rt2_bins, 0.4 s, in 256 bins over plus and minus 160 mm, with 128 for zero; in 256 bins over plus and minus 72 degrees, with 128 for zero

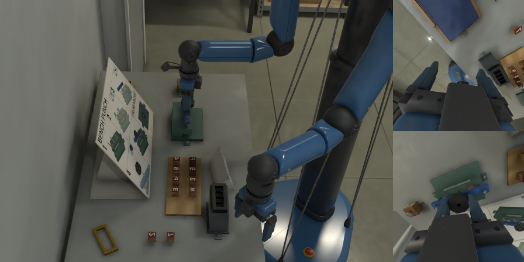R 337 -353 117, 0 0 -100, 78 62 0, 46. L 594 215 198, 0 0 -100, 0 -100 0, 94. Base. Camera 1352 772 1430, -50 -52 -69, -75 66 4

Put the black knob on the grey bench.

0 128 128 131 128 128 133 158 128 128 128 128 128 128 0 128 128 128
